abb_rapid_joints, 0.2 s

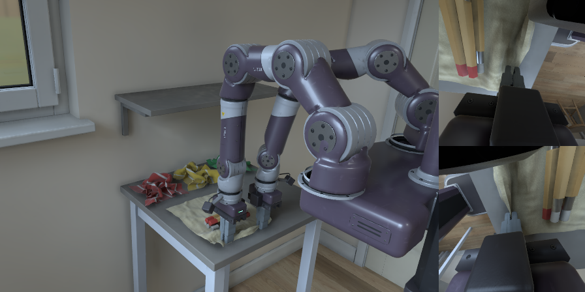R joints -39 47 42 78 0 13 -49, 348 41 793, 0 0 -100, 100 -4 0, 2. L joints -3 45 40 96 -4 -1 -86, 361 174 793, 0 0 -100, -100 4 0, 7. Torso joints 774. Base. Camera -284 803 1407, 70 -63 -35, -66 -75 5
T_ROB_R: MoveAbsJ [-38.6,46.9,42.4,78.0,-0.1,12.9,-49.0], vmax, fine, tool0;
T_ROB_R: g_MoveTo 2.4;
T_ROB_L: MoveAbsJ [-2.8,44.8,40.5,96.1,-4.2,-1.3,-85.5], vmax, fine, tool0;
T_ROB_L: g_MoveTo 6.7;
Set_torso [774.1];
Set_base [0.0,0.0,0.0];

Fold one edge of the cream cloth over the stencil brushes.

T_ROB_R: MoveAbsJ [-38.4,47.3,42.3,77.5,-0.2,13.1,-49.0], vmax, fine, tool0;
T_ROB_R: g_MoveTo 5.5;
T_ROB_L: MoveAbsJ [-2.8,46.2,38.6,96.5,-5.2,-1.1,-84.5], vmax, fine, tool0;
T_ROB_L: g_MoveTo 4.4;
Set_base [-0.1,-0.1,0.0];
